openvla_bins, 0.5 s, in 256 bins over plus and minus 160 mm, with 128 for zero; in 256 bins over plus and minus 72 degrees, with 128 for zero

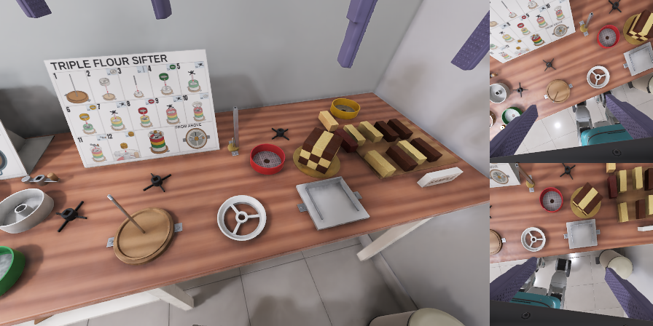R 191 -127 228, 0 67 74, 100 3 -3, 128. L -157 -170 206, 0 67 74, 100 3 -3, 128. Base. Camera 1287, 0 -67 -74

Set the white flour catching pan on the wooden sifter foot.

128 128 128 128 128 128 255 128 128 128 128 128 128 255 132 128 135
